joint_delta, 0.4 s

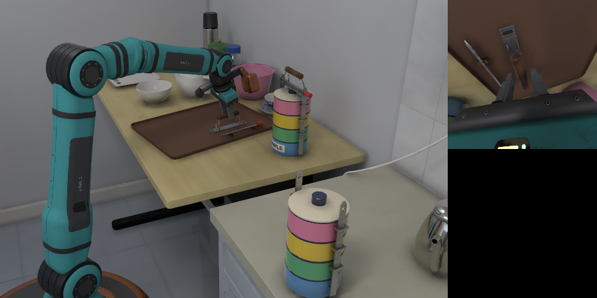R joints -39 7 99 5 54 16, 621 478 48, 21 27 -94, -37 91 17, 34. Base. Camera 286 -1158 753, 17 87 -45, 98 -20 -1

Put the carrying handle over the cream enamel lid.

R499504504500491500500
